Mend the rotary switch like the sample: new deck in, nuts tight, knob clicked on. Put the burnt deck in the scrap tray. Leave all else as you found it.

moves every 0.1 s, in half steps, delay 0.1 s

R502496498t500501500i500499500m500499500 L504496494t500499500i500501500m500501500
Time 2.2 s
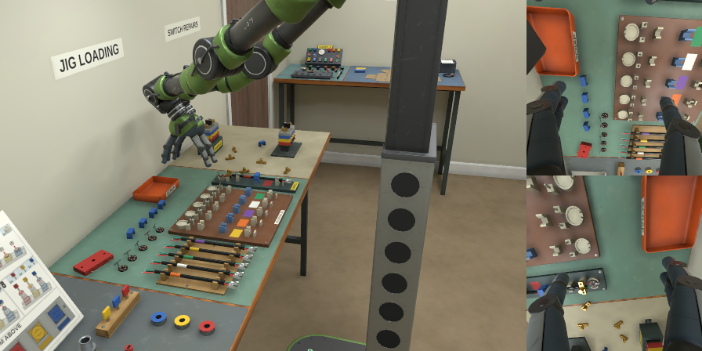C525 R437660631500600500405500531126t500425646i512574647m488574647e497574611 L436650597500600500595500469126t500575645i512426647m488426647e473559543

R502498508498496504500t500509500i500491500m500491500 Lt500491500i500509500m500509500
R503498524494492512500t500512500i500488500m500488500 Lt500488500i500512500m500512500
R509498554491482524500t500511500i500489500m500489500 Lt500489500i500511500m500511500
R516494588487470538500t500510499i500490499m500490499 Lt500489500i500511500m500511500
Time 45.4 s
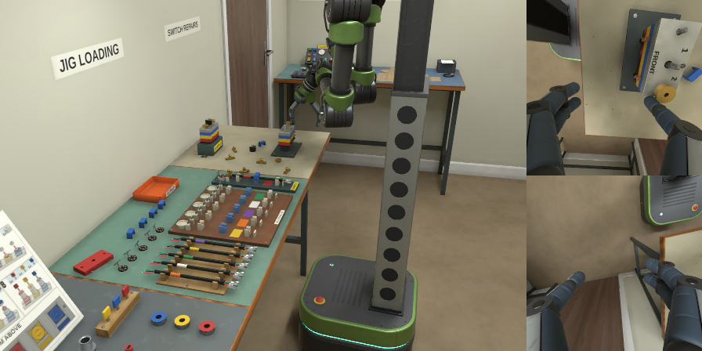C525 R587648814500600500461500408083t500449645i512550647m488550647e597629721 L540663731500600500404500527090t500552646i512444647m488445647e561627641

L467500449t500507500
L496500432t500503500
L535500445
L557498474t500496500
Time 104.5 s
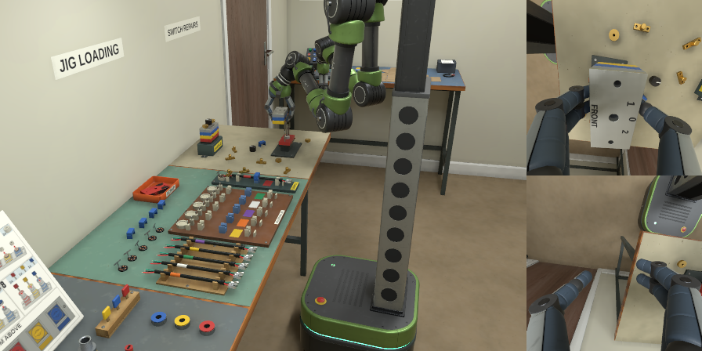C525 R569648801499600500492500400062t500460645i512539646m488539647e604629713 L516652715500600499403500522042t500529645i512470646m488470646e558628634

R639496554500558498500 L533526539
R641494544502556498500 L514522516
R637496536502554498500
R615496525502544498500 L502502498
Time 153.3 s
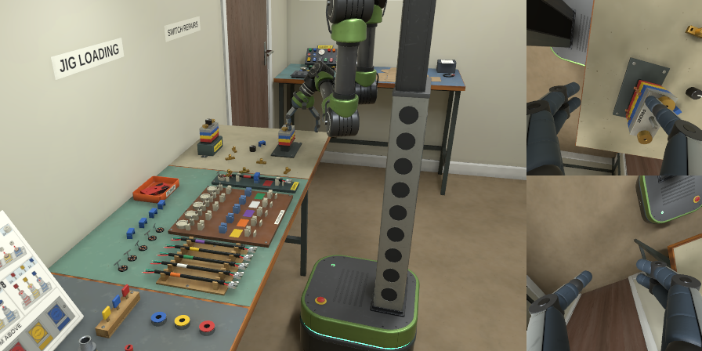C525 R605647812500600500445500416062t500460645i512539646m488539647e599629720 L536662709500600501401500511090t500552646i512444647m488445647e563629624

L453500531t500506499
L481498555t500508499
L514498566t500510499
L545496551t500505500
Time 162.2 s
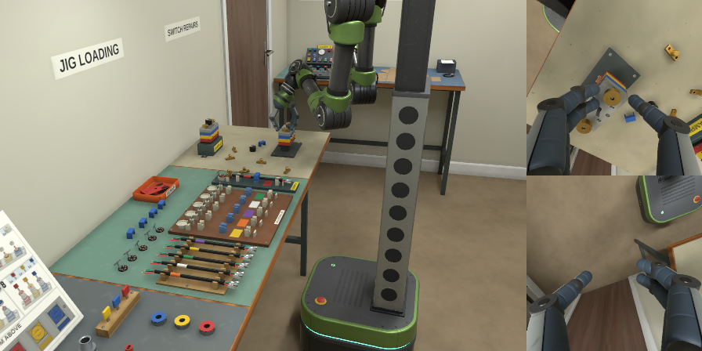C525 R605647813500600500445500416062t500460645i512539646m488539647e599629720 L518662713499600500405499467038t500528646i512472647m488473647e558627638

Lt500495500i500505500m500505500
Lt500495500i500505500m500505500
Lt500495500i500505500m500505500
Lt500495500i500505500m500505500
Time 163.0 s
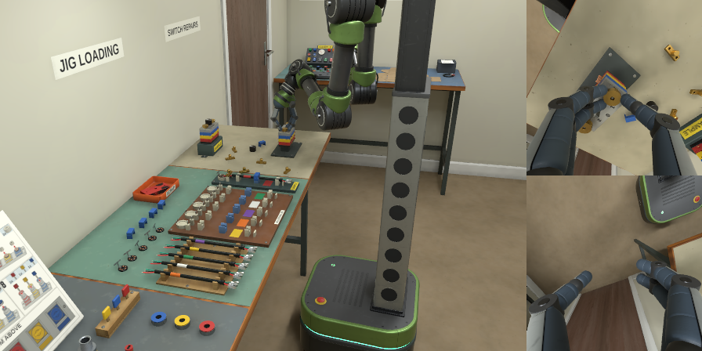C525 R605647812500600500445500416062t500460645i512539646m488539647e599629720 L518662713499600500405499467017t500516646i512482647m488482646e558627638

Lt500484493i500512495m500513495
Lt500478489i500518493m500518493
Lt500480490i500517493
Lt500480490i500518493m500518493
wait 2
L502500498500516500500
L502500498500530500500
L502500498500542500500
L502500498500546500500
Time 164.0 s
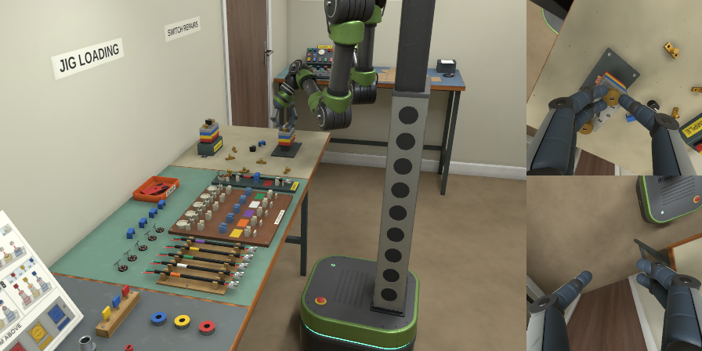C525 R605647813500600500445500416062t500460645i512539646m488539647e599629720 L518662713499600500404499473014t500515644i512483646m488484646e558627637

L502500498500548500500
L502502498500548500500
L502500498500548500500
L502500498500548500500
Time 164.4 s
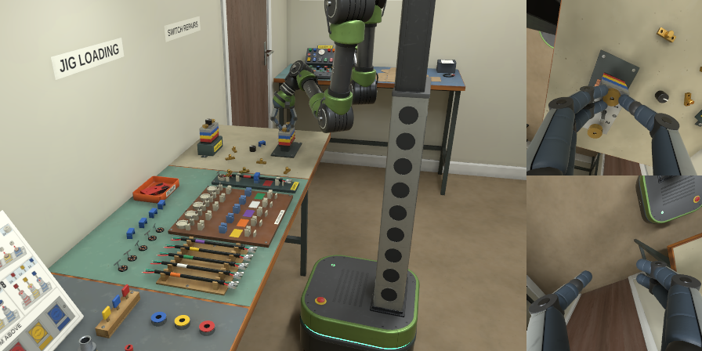C525 R605647813500600500445500416062t500460645i512539646m488539647e599629720 L518662713500600500400500499014t500515644i512483646m488484646e559628633

L502500498500548500500
L502500498502550500500
L502500498502550500500
L502500498502548500500
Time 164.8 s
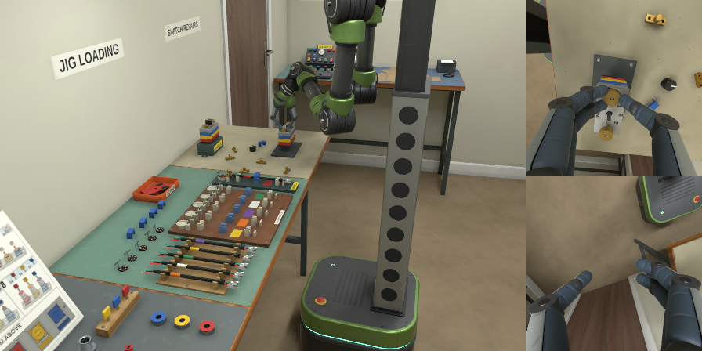C525 R605647813500600500445500416062t500460645i512539646m488539647e599629720 L518662713500600500403500525014t500515644i512483646m488484646e560629629

L502500496500538500500
L502500496500528500500
L502500496500520500500
L502500498500518500500
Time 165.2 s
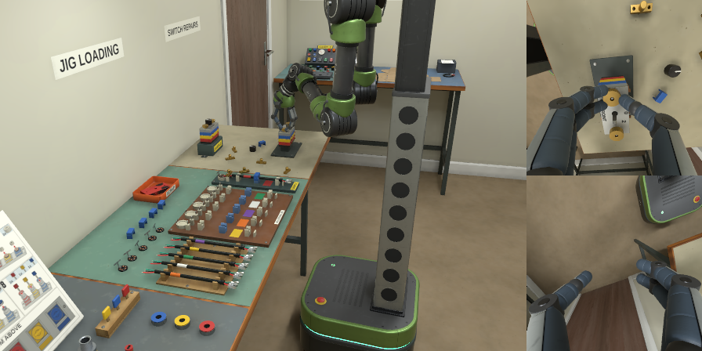C525 R605647813500600500445500416062t500460645i512539646m488539647e599629720 L518662713500600500411500546014t500515644i512483646m488484646e561629626

L502500496502516500500
L502500496502518500500
L502500496500516500500
L502500498500516500500
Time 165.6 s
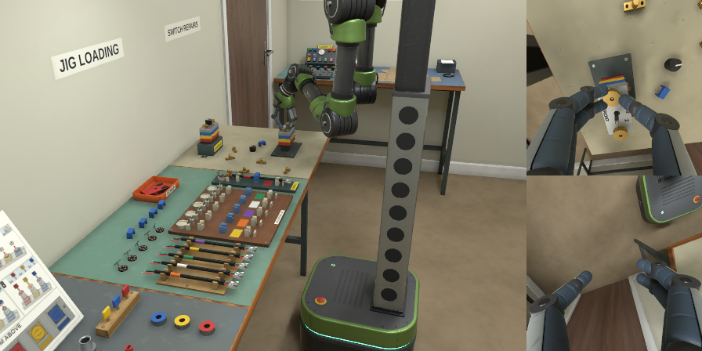C525 R605647813500600500445500416062t500460645i512539646m488539647e599629720 L518662713500600501416500554014t500515644i512483646m488484646e561629625

L502500498500516500500
L502500498500518500500
L502500496500518500500
L502500496500518500500
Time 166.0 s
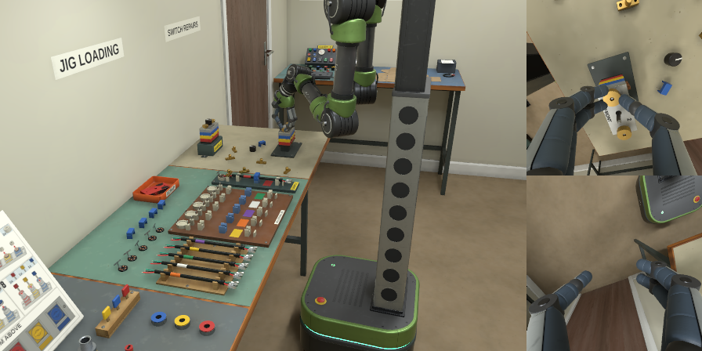C525 R605647813500600500445500416062t500460645i512539646m488539647e599629720 L518662713500600500421500561014t500515644i512484646m488484646e561629624

L502500498500526500500
L502500498500534502500
L502500498502530502500
hold
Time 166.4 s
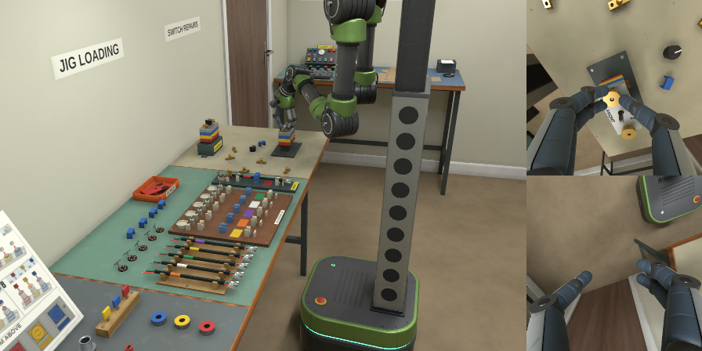C525 R605647813500600500445500416062t500460645i512539646m488539647e599629720 L518663714500600500430500571014t500515644i512484646m488484646e561629623

hold
hold
hold
Lt500485494i500513495m500513495
L502498496t500495498i500504498m500505498
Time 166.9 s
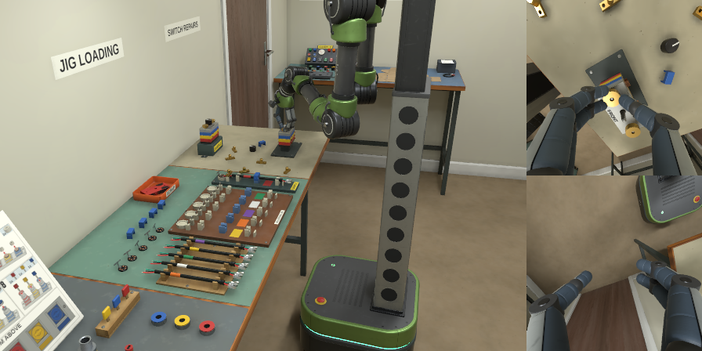C525 R605647812500600500445500416062t500460645i512539646m488539647e599629720 L518662714500600501435499576014t500515644i512484646m488484646e562629623

Lt500501500i500499500m500499500
Lt500502500i500498500m500498500
Lt500503500i500497500m500497500
L502496498t500503500i500496500m500496500
L502482498t500513500i500487500m500487500
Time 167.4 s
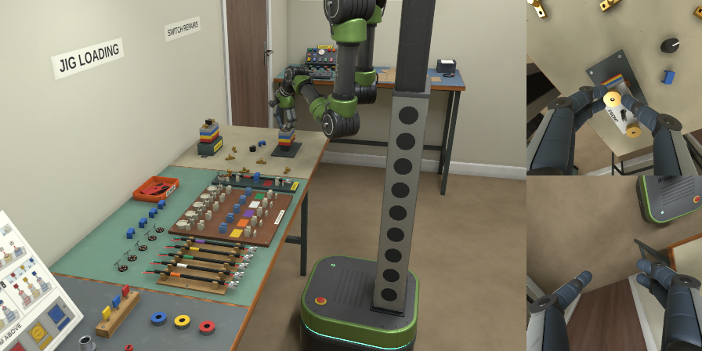C525 R605647812500600500445500416062t500460645i512539646m488539647e599629720 L518662713500600501435499576020t500519645i512482646m488481646e562629622

L500466498t500516500i500485500m500485500
L488448502500494500500t500513500i500488500m500488500
L468440505500484500500m500494500
L432450514498466500500
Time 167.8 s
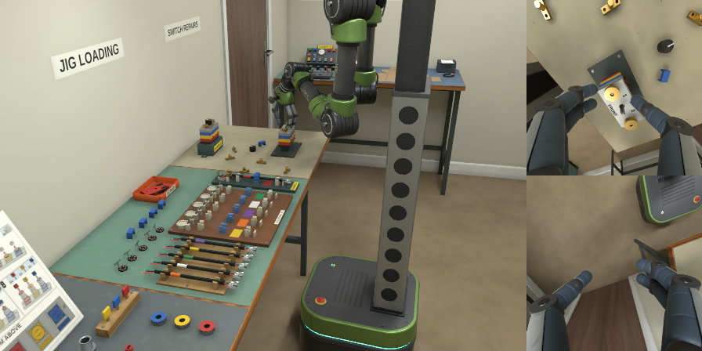C525 R605647812500600500445500416062t500460645i512539646m488539647e599629720 L518657714500600501434499576048t500533645i512468646m488467647e561629624

L403468521498450498500
L389488523500444500500
L393506523500446500500
L408538518500454502500
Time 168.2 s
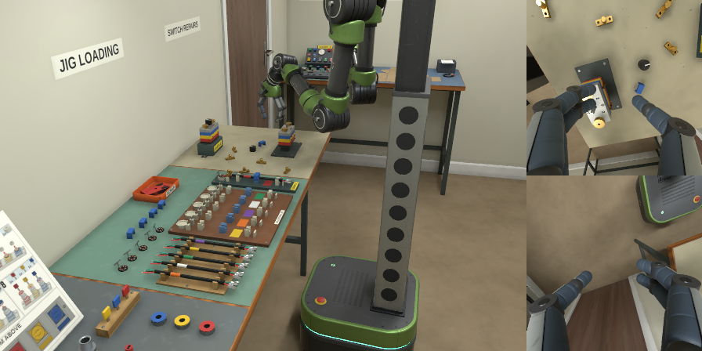C525 R605647813500600500445500416062t500460645i512539646m488539647e599629720 L503652717500600500418500557050t500534645i512467646m488467647e556628634

L420570516500460502500
L430598514500464502500
L436610512500466500500
L452596509502476502500
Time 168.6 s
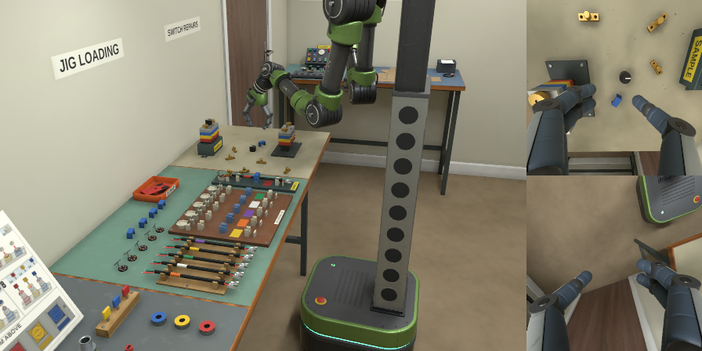C525 R605647812500600500445500416062t500460645i512539646m488539647e599629720 L490663720500600500407500536050t500534645i512467646m488467647e550626641

L472574503502484502500
L488544500
hold
hold
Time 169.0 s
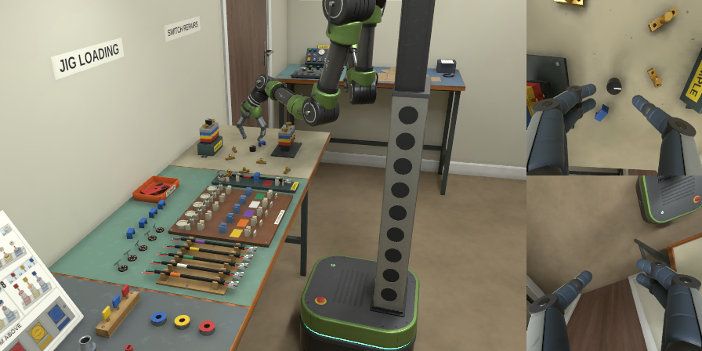C525 R605647813500600500445500416062t500460645i512539646m488539647e599629720 L484675721500600500404500527050t500534645i512467646m488467647e548625643

L502500498500500500500
hold
hold
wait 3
L502498498
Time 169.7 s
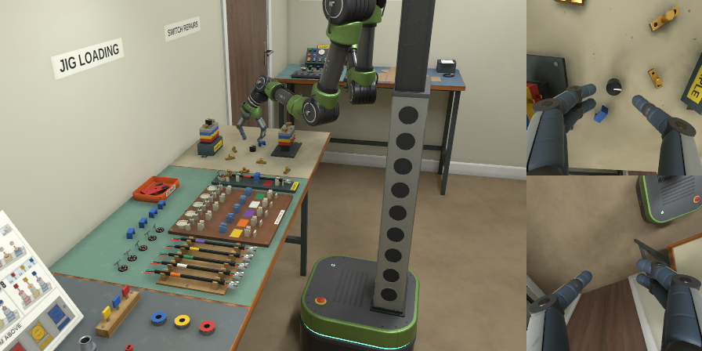C525 R605647812500600500445500416062t500460645i512539646m488539647e599629720 L485676721500600500404500527050t500534645i512467646m488467647e548625643

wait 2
L500514500t500496500i500505500m500505500
L500530500500502500500
L500546500t500496500m500505500
L500552498t500496500i500505500m500505500
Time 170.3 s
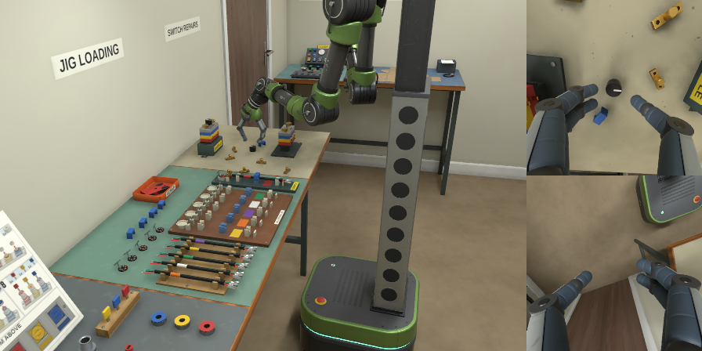C525 R605647812500600500445500416062t500460645i512539646m488539647e599629720 L485678722500600500404500528044t500531645i512470647m488470647e548625644

L500544498t500496500i500505500m500505500
L500530498t500496500i500505500m500505500
L500516498t500496500i500505500m500505500
Lt500496500i500505500m500505500
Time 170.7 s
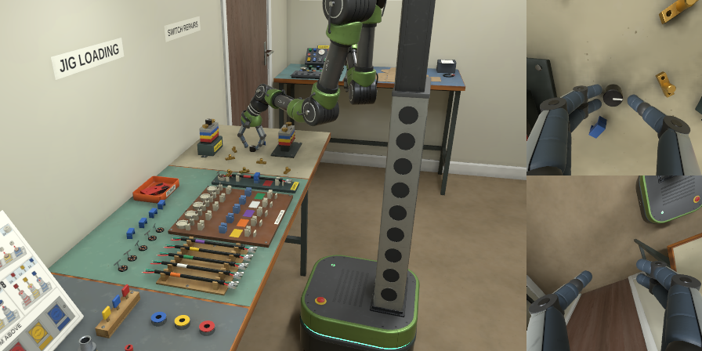C525 R605647813500600500445500416062t500460645i512539646m488539647e599629720 L484685722500600500404500528034t500527645i512475646m488475647e547624644

Lt500496500i500505500m500505500
Lt500496500i500505500m500505500
Lt500496500i500505500m500505500
L502498498t500496500i500505500m500505500
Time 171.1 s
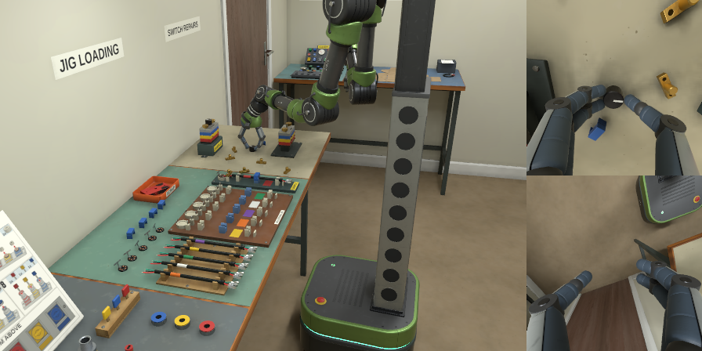C525 R605647812500600500445500416062t500460645i512539646m488539647e599629720 L484686722500600500404500528024t500522645i512481647m488481647e547624644

Lt500501500i500505500m500505500
Lt500498499i500502499m500502499
Lt500493498i500505498m500505498
Lt500486496i500507497m500507497
Lt500487496i500508497m500508497
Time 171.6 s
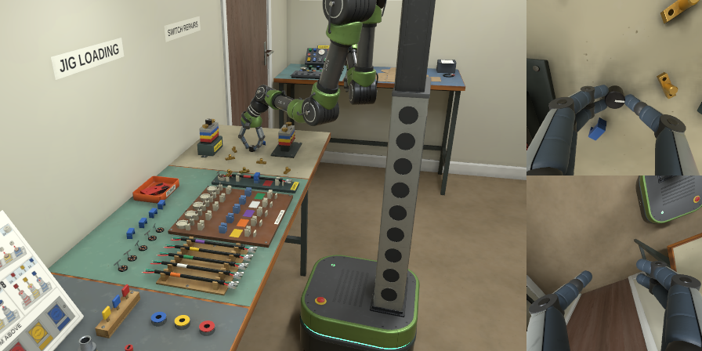C525 R605647812500600500445500416062t500460645i512539646m488539647e599629720 L484686722500600500404500528021t500522645i512483646m488484647e547624644

Lt500487496i500509497m500509497
L502490498i500510497m500510497
L502474498
L510444498
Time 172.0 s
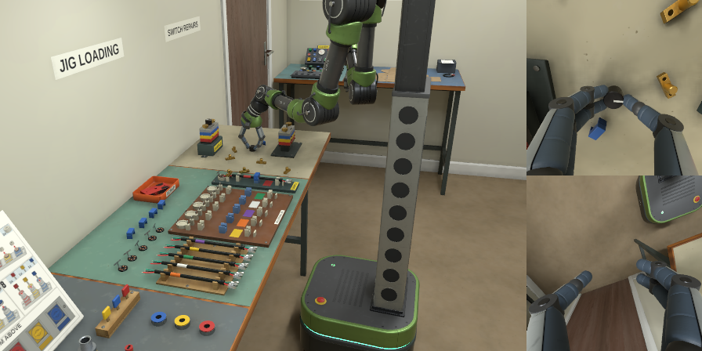C525 R605647813500600500445500416062t500460645i512539646m488539647e599629720 L484685722500600500404500528019t500520645i512483646m488484647e547624644

L526412497
L544388499
L560376498
L574374500
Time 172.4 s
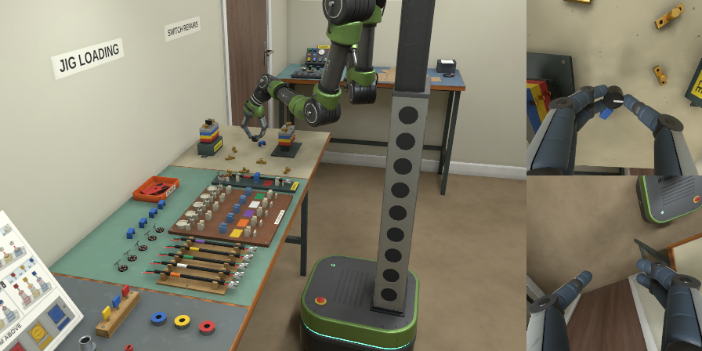C525 R605647813500600500445500416062t500460645i512539646m488539647e599629720 L488672722500600500404500528019t500519645i512483647m488484647e549625643

L582380500
L592402500
L602432499
L612464499
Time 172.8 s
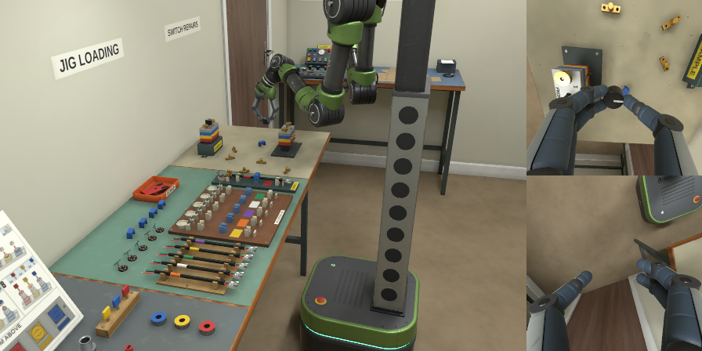C525 R605647813500600500445500416062t500460645i512539646m488539647e599629720 L501654722499600501404499528019t500519645i512483647m488484647e552626642

L614486499
L598506497
L566520496
L534524497
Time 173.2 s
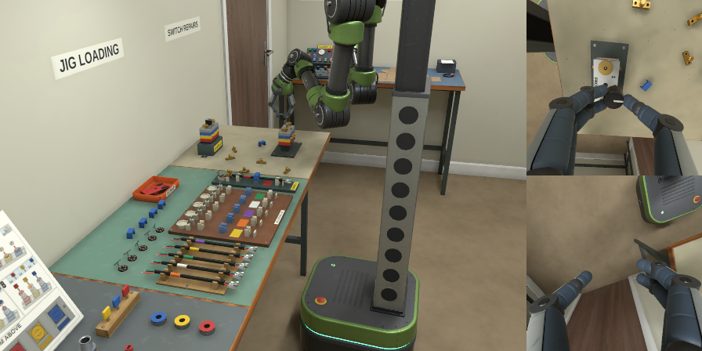C525 R605647812500600500445500416062t500460645i512539646m488539647e599629720 L518652722500600500404499528019t500519645i512483647m488484647e557627640

L512518498
hold
hold
hold
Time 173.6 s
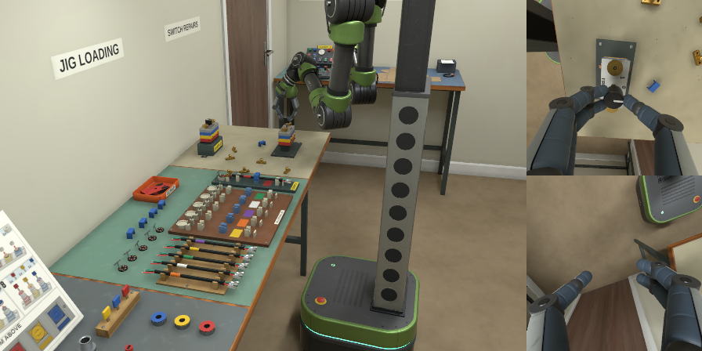C525 R605647812500600500445500416062t500460645i512539646m488539647e599629720 L521655722500600500404500528019t500519645i512483647m488484647e558627638

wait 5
L502500498
L502504498500500498500
L502508496
L500512496500500496500
L500512496
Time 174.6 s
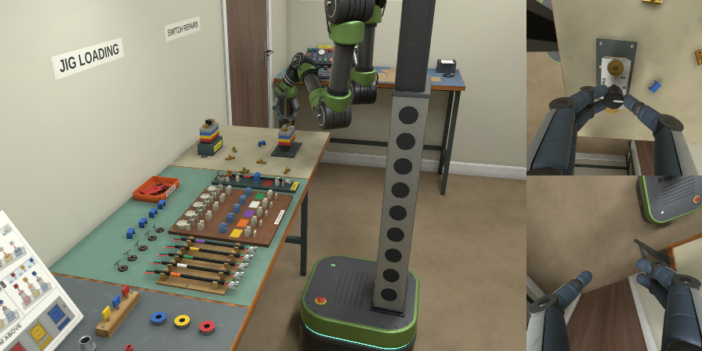C525 R605647813500600500445500416062t500460645i512539646m488539647e599629720 L521655722501600500404501528019t500519645i512483647m488484647e558627638

L500512498
L502512498
L502512498
L502512496
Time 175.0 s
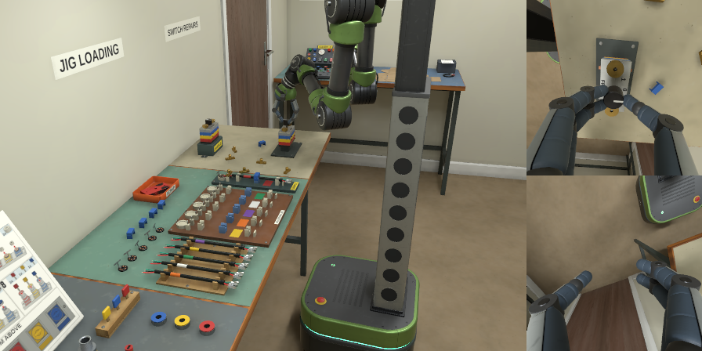C525 R605647812500600500445500416062t500460645i512539646m488539647e599629720 L521657722502600500404502528019t500519645i512483647m488484647e558627638

L502514496
L500512498
L500510498
L502508498
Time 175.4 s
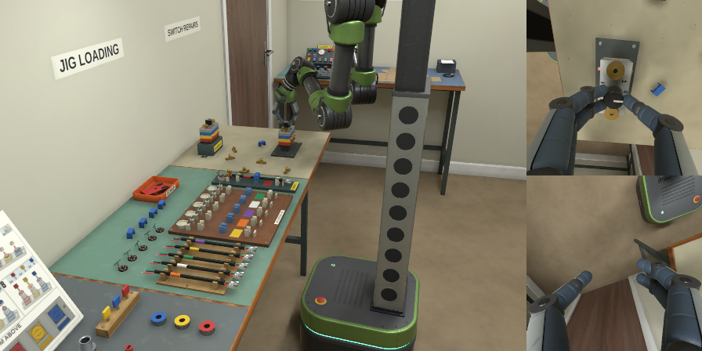C525 R605647813500600500445500416062t500460645i512539646m488539647e599629720 L521660722502600500404502528019t500519645i512483647m488484647e558627637

hold
hold
L500504498t500485494i500514494m500514494
L500508498t500472485i500525488m500525488
L500516496t500460473i500535480m500535480
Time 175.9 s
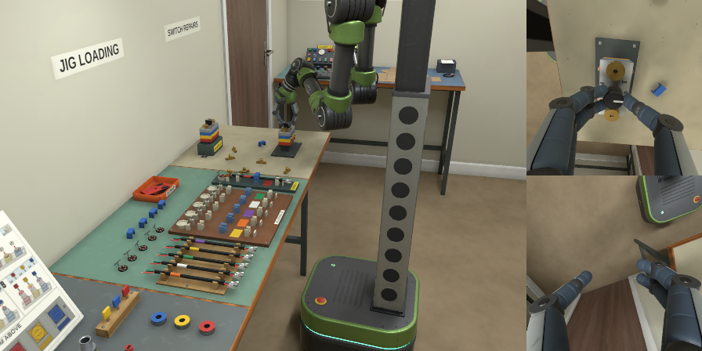C525 R605647812500600500445500416062t500460645i512539646m488539647e599629720 L521660722502600500404502528018t500519645i512484646m488484646e559627637

L502524496
L502530496t500462475
L502536496t500463476i500536480
L502538496t500463475i500535481
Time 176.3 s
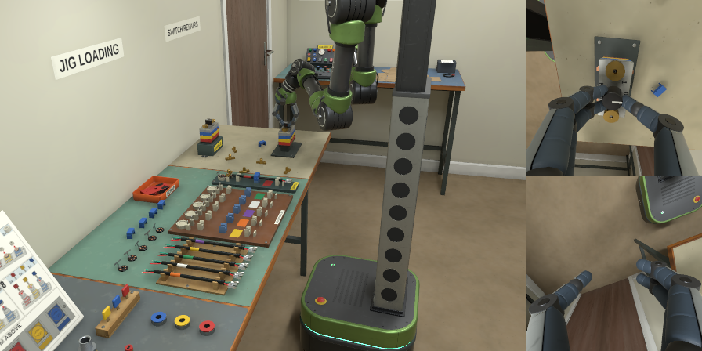C525 R605647812500600500445500416062t500460645i512539646m488539647e599629720 L521661722502600501404501528015t500516642i512483646m488485645e559627637

L502538494
hold
L502534494
L502526494
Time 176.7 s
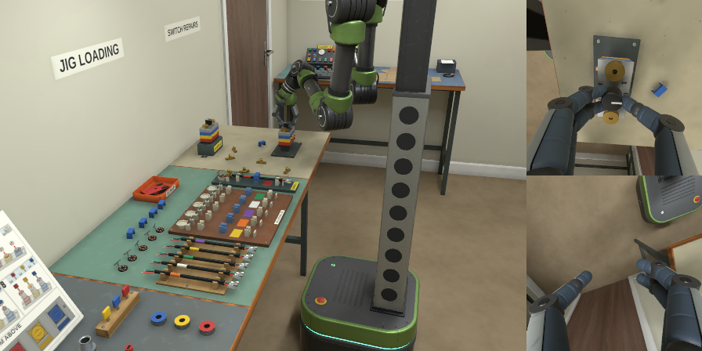C525 R605647812500600500445500416062t500460645i512539646m488539647e599629720 L521662723502600501404501528015t500515641i512482646m488485645e559627636

L502516494
L502508494
L502500494
L502496494498500500500
L502494494
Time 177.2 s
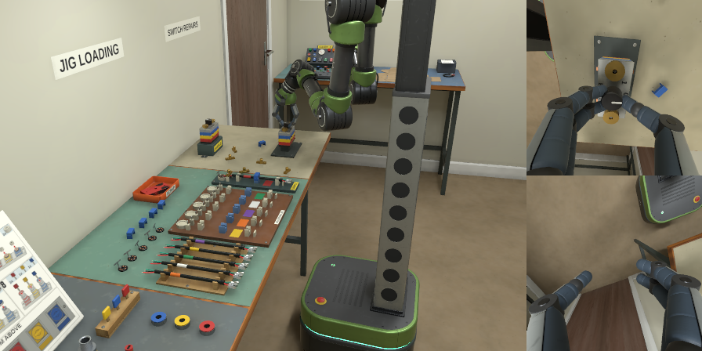C525 R605647812500600500445500416062t500460645i512539646m488539647e599629720 L521662723502600500404502528015t500516641i512482646m488485645e558628637

L502494494
L502494494
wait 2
Lt500480491i500519493m500518493
L502496494t500499500i500501500m500501500
Lt500501500i500499500m500499500
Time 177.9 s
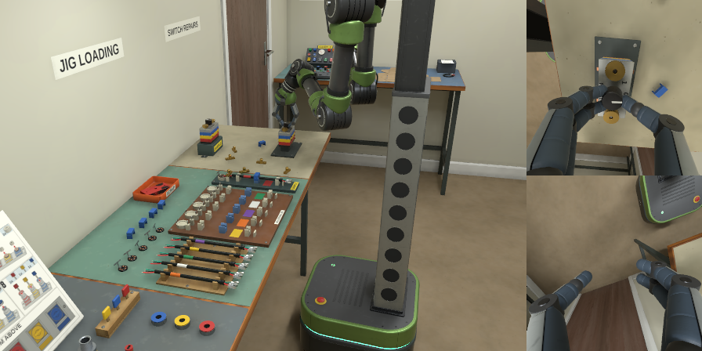C525 R605647813500600500445500416062t500460645i512539646m488539647e599629720 L521662722503600499404503528016t500516642i512482646m488485646e559627637

Lt500502500i500497500m500498500
Lt500502499i500496499m500496499
L500494496t500508501i500490500m500489500
L500484496t500521502i500482500m500478500
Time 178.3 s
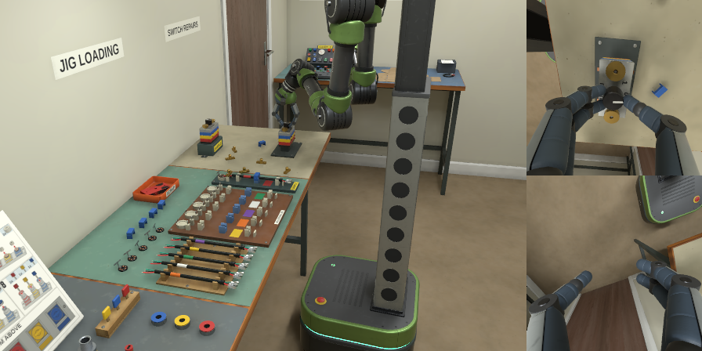C525 R605647812500600500445500416062t500460645i512539646m488539647e599629720 L521662722502600500404502528023t500520643i512479647m488482646e559627637

L500468496t500527502i500479500m500474500
L496446488t500518501m500482500
L491426476t500507501i500491500m500492500
L481414456
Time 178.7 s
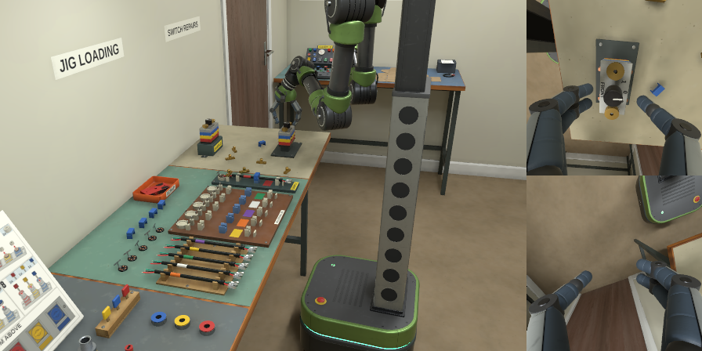C525 R605647812500600500445500416062t500460645i512539646m488539647e599629720 L521658722502600500404502528067t500544645i512460647m488459646e558627637

L472414441i500499500
L472430441
L479450453
L489472470
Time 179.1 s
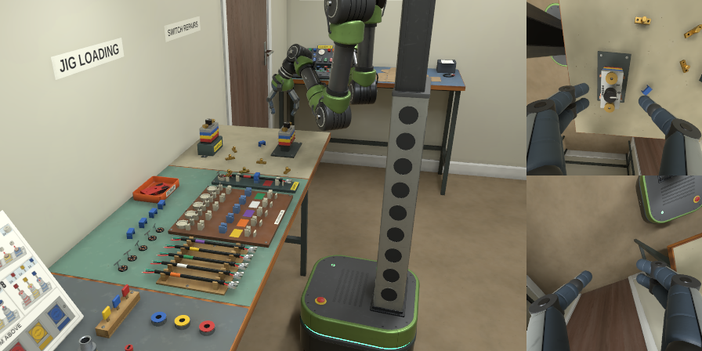C525 R605647812500600500445500416062t500460645i512539646m488539647e599629720 L517644714502600500404502528069t500544646i512457647m488457646e557627636

hold
hold
hold
hold
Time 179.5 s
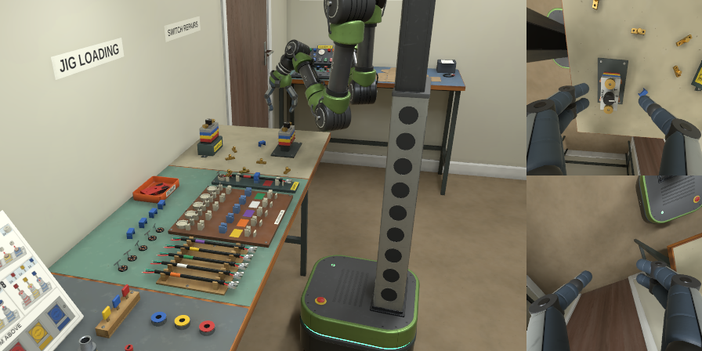C525 R605647813500600500445500416062t500460645i512539646m488539647e599629720 L515641711502600500404502528069t500544646i512457647m488457646e557628636

hold
hold
hold
hold
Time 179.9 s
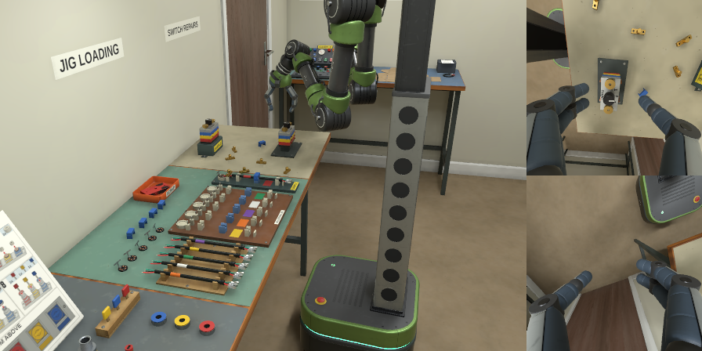C525 R605647813500600500445500416062t500460645i512539646m488539647e599629720 L515641711502600499404502528069t500544646i512457647m488457646e557628636

hold
hold
hold
hold
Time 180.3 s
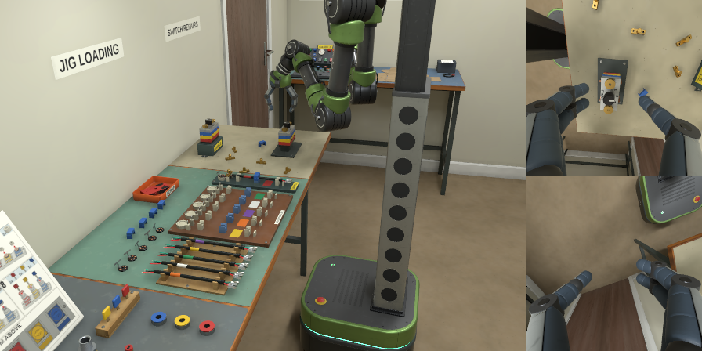C525 R605647813500600500445500416062t500460645i512539646m488539647e599629720 L515641711502600499404502528069t500544646i512457647m488457646e557628636

done
